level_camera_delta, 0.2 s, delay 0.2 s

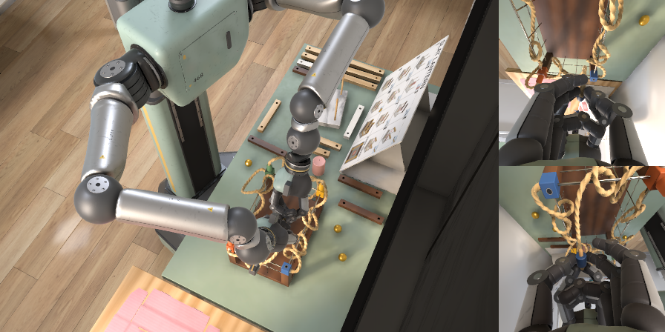R 3 1232 569, 25 81 53, -91 0 42, 10, tips 0 -16 145, 23 24 147, 0 11 147, -23 -21 97. L 19 1221 600, -19 90 -40, 90 0 -43, 4, tips 0 12 146, 23 -1 142, 0 -9 146, -23 22 97. Base. Camera 1442, -5 85 52, 100 6 0

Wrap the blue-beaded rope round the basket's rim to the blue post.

R500500500500500500515t500490499i500500499m500505499r500500501 L500500500500500500496t500497499i500500500m500505498r500500501
